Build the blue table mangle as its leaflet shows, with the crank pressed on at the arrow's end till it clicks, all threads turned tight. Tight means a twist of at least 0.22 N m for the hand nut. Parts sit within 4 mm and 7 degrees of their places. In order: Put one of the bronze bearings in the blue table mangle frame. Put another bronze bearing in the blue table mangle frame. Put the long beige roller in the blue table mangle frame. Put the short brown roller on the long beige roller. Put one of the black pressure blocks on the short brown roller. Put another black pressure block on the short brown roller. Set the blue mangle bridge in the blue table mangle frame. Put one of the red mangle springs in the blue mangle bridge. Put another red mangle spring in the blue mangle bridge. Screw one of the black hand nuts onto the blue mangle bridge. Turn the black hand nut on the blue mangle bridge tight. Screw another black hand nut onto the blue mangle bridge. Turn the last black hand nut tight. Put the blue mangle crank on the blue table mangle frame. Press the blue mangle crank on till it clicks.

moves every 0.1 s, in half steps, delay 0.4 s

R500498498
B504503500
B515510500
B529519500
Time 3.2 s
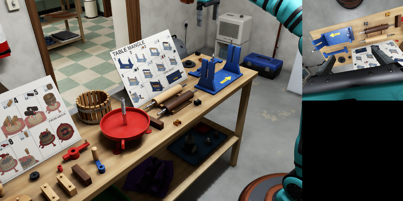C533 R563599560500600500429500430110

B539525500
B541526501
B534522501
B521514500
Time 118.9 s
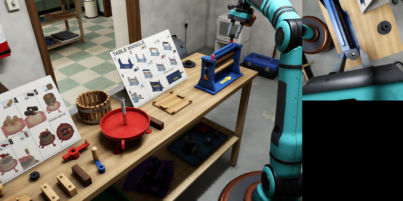C533 R609635609474594479434498575042

R502498498524386497500
R500498500510384498500
R500500500504384500500
R500498498500384500500
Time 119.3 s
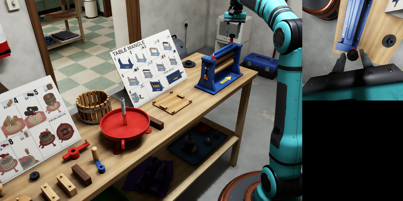C533 R609636609498600493402499520042

R500496496500386500500
R500496496500386500500
R500496496500386500500
R500498496500384500500
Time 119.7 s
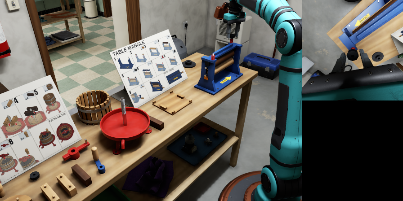C533 R609636609501600500410501456042

R500496498500384500500
R500496498500384500500
R500496498500386500500
R500498498500386500500
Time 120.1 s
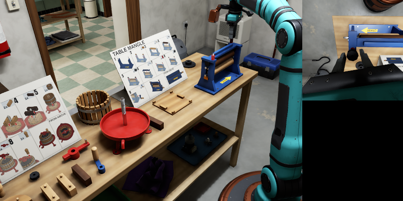C533 R609636609501600500455501411042

R500498496498386500500
R500498496498384500500
R500496498500384500500
R500496498500384500500
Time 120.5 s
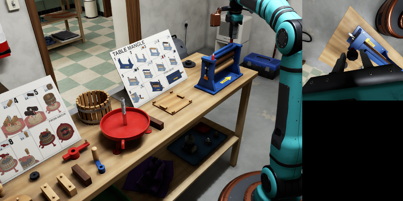C533 R609636609501600501519501402042

R500496498500388500500
R500496496500414498500
hold
hold
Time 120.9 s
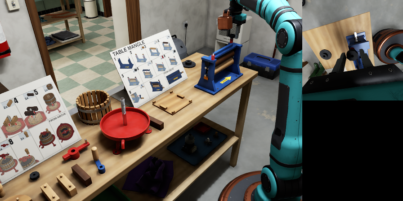C533 R609636609500600501575500433042

R500498498500496500460
R500498498500500500460
R500498498500500500460
hold
